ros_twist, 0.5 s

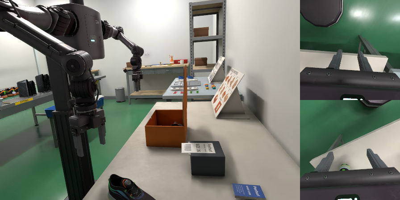R 317 -481 922, 0 0 -100, 35 94 0, 86. L 238 369 957, 0 0 -100, 0 100 0, 40. Base. Camera 674 -1042 1224, -23 94 -23, 97 22 -7

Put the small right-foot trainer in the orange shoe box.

right_twist: {linear: {x: 0.000, y: -0.001, z: -0.009}, angular: {x: -0.01, y: 0.01, z: -0.01}}
right_gripper: {position: 0.086}
left_twist: {linear: {x: 0.000, y: 0.000, z: 0.000}, angular: {x: 0.00, y: 0.00, z: 0.00}}
left_gripper: {position: 0.040}
cmd_vel: {linear: {x: 0.000, y: 0.000}, angular: {z: 0.000}}
